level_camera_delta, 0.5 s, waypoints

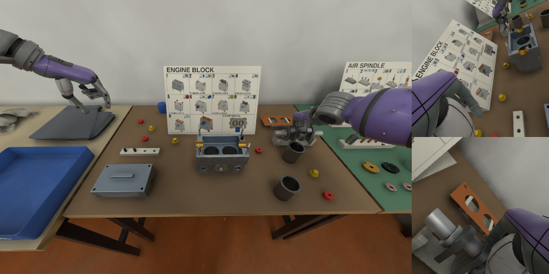R 392 403 425, 28 96 0, -1 0 100, 9, tips 17 31 124, 15 65 125, 6 44 67, -10 40 59. L -323 223 349, 0 100 0, -86 0 -50, 24, tips 15 -20 124, 15 -74 126, 6 -44 74, -10 -40 66. Base. Head 0 45. Camera 1265, 0 71 71, 100 0 0

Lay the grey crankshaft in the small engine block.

R498475500500500500491t503535483i507464482m500501496r500501497 L499501499500500500501t500501500i500500500m500500500r500500500 B500500500 E500499
